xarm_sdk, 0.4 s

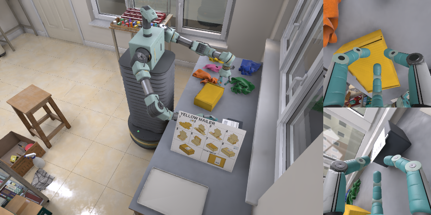R 644 -277 826, 98 21 -5, -5 0 -100, 32, tips 0 -24 147, 20 12 146, -21 12 146. L 620 84 891, 0 0 -100, 100 -10 0, 32, tips 0 24 146, 21 -12 146, -21 -12 147. Base. Camera 650 -1278 2036, -26 61 -75, 93 36 -3
right.set_servo_cartesian([644.4, -276.7, 826.3, -92.8, 0.7, -77.7])
right.set_gripper_position(191)
right.move_thumb(0.0, -24.1, 146.7)
right.move_index(20.5, 12.0, 146.2)
right.move_middle(-20.6, 12.1, 146.4)
left.set_servo_cartesian([620.1, 83.5, 891.0, -179.9, -0.1, 84.4])
left.set_gripper_position(190)
left.move_thumb(0.0, 23.7, 146.4)
left.move_index(21.0, -12.0, 146.4)
left.move_middle(-20.7, -11.6, 146.7)
base.move(0.0, 0.0, 0.0)

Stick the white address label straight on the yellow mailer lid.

right.set_servo_cartesian([695.7, -267.8, 823.4, -92.8, 0.7, -77.8])
right.set_gripper_position(192)
right.move_thumb(0.0, -24.2, 146.1)
right.move_index(20.8, 12.2, 146.3)
right.move_middle(-20.9, 12.3, 146.1)
left.set_servo_cartesian([620.5, 83.7, 890.8, -179.9, 0.0, 84.4])
left.move_thumb(0.0, 24.3, 146.0)
left.move_index(20.9, -11.8, 146.1)
left.move_middle(-21.0, -11.6, 146.3)
base.move(0.0, -0.2, 0.0)
